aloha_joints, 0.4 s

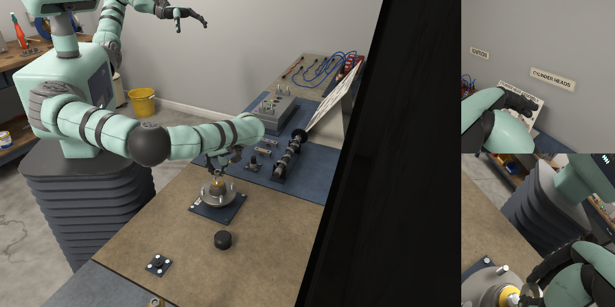R joints 79 52 -81 77 -91 111 30, 448 -190 141, 0 0 -100, -88 47 0, 16, tips 13 24 104, 18 51 105, 3 54 105. L joints 10 122 34 139 -115 51 -59, 377 158 499, 44 -73 -52, -89 -45 -11, 81, tips 13 10 103, 18 -89 104, 3 -89 105. Torso joints 313. Base. Camera 458 -918 727, 4 82 -58, 100 -5 0
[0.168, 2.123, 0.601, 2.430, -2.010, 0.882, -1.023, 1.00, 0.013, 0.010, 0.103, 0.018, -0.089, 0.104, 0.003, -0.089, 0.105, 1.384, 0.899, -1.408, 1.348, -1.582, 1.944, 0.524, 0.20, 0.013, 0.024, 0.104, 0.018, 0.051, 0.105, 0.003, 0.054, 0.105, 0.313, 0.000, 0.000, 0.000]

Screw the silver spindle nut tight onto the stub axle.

[0.169, 2.122, 0.601, 2.430, -2.010, 0.884, -1.024, 1.00, 0.013, 0.010, 0.103, 0.018, -0.089, 0.104, 0.003, -0.089, 0.105, 1.349, 0.885, -1.416, 1.333, -1.589, 1.908, 0.519, 0.02, 0.014, 0.038, 0.100, 0.017, 0.042, 0.102, 0.003, 0.047, 0.102, 0.313, 0.000, 0.000, 0.000]
